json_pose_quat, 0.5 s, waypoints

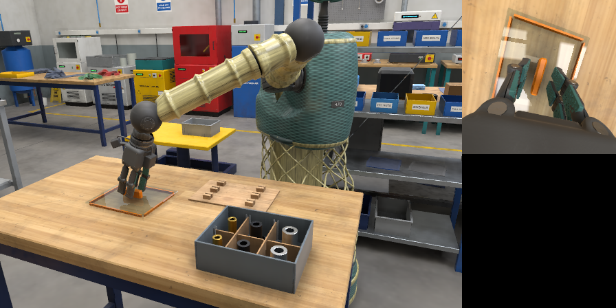R 459 -868 924, -23 -25 -94, -73 69 0, 44. Base. Camera 1485 -887 1362, -90 29 -33, 31 95 -2
{"arm": {"position": [0.459, -0.868, 0.924], "rotation": [0.159, 0.391, -0.904, 0.069], "gripper": 0.044}, "base": [0.000, 0.000, 0.000]}

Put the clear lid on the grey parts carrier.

{"arm": {"position": [0.459, -0.867, 0.921], "rotation": [0.158, 0.391, -0.904, 0.070], "gripper": 0.004}}
